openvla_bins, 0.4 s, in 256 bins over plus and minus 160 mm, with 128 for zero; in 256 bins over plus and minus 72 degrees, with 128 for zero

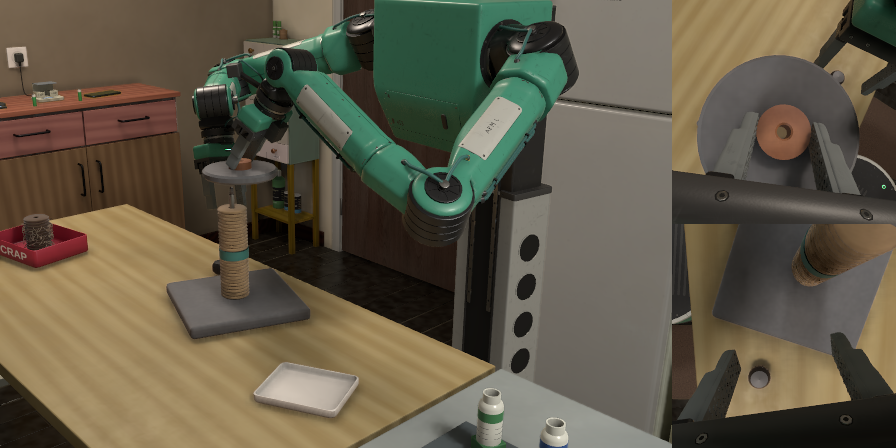R -228 -46 1633, 12 99 3, -62 10 -78, 75. L -178 -123 1472, -48 71 52, 48 -28 83, 42. Base. Camera 659, 0 -95 -32

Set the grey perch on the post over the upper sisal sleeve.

121 147 152 135 100 126 175 116 138 141 128 128 128 85 128 128 128
